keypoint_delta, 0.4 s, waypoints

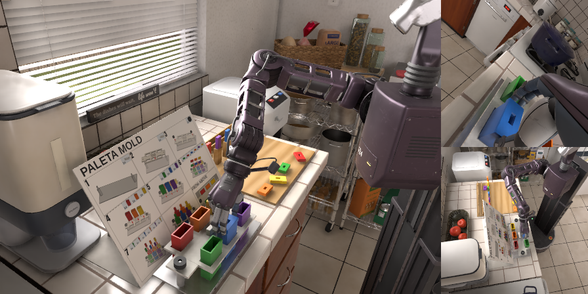R 35 537 609, -1 100 0, -52 -1 -86, 48, tips 12 7 104, 20 68 105, 5 68 105, -8 36 47, -18 35 43. Base. Camera 643, 2 48 88, 100 -3 0

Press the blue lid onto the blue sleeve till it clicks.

R500502500506500512493501491t500493500i499508500m500508500r500499501l500500501
